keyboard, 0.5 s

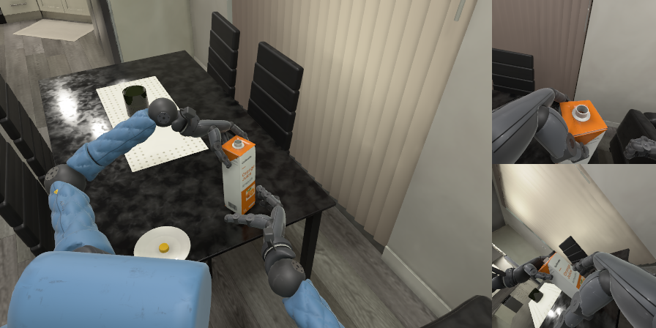R -2 644 623, -75 14 65, 66 3 75, 96, tips 17 -12 122, 29 104 124, 6 106 124, -18 106 121. L -28 617 782, 55 71 -44, -62 -1 -78, 58, tips 16 -9 124, 27 -83 125, 6 -83 124, -14 -42 57. Camera 1578, 0 64 77, 100 1 0

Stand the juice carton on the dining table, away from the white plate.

R> x1 L> d33 w87 q10 x15
